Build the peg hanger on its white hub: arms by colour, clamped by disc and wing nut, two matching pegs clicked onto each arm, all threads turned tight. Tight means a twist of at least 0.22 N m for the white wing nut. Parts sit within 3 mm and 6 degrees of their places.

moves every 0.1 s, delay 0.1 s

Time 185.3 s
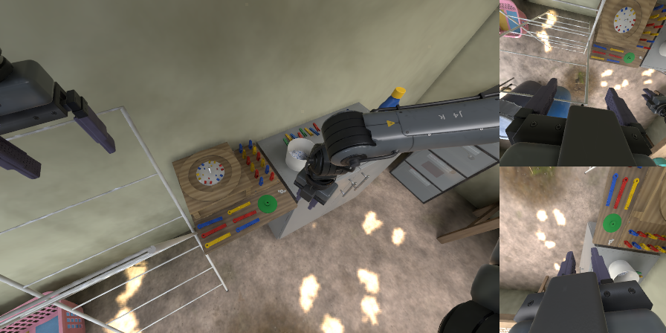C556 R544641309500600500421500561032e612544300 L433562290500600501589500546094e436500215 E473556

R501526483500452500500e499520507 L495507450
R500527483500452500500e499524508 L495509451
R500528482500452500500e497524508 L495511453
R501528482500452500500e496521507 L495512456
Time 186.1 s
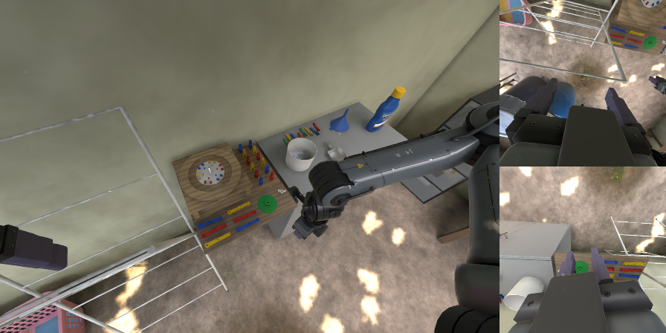C556 R545667293500600500431500427032e609563306 L429571251500600500589500546094e410503178 E473556

R501537479500457500500e492529504 L497510473e484515481
R501535479500464500500e492528504 L498508477
R500531483500475501500e494526500 L498506483
R500526488500488501500e499522499 L499505489
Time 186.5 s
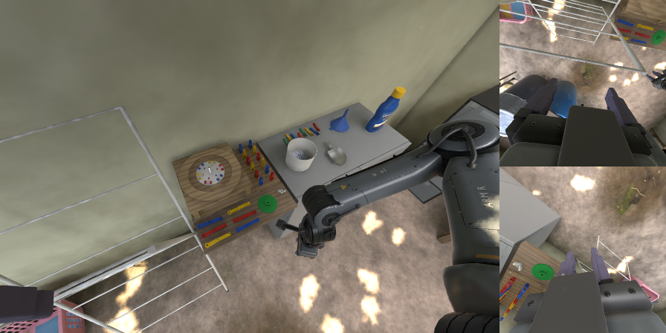C556 R545682284500600500484500401032e605576309 L428575239500600500589500546094e403508169 E473556

R501518493e499515498 L500503493
R501508498500500500500e499508498
R500501500e499502499
hold
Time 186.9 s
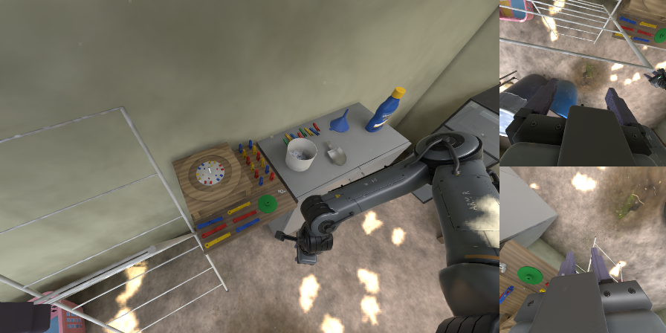C556 R545689281500600500490500400032e604583308 L427576237500600500589500546094e402510166 E473556

R500500500500500500500
B501499502
B503496510
B506491524
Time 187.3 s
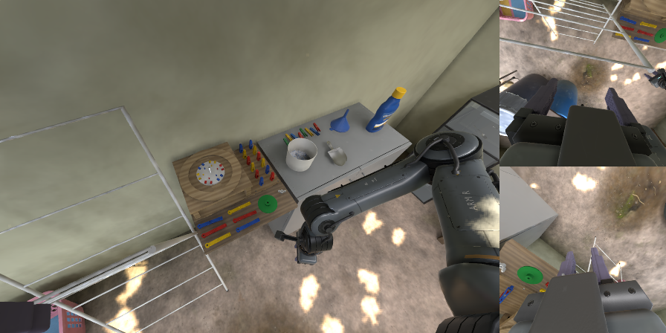C556 R545689281500600500490500400032e604583308 L427576237500600500589500546094e402510166 E473556

B510486538
B513482550
B516479559
B519476566
